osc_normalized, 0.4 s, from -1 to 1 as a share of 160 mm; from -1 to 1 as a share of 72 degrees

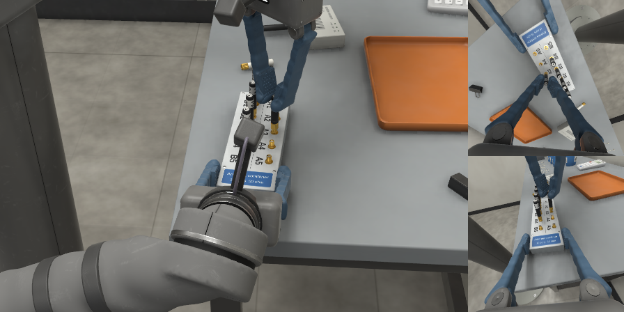R 404 -22 24, -28 86 -42, 95 31 0, 69. L 396 74 84, 0 0 -100, -94 33 0, 8. Camera 694 -627 604, -35 69 -63, 90 45 -1

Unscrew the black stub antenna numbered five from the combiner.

[0.000, 0.000, 0.000, 0.000, 0.000, 0.000, 0.05, 0.000, 0.000, 0.000, 0.000, 0.000, 0.000, 0.63]
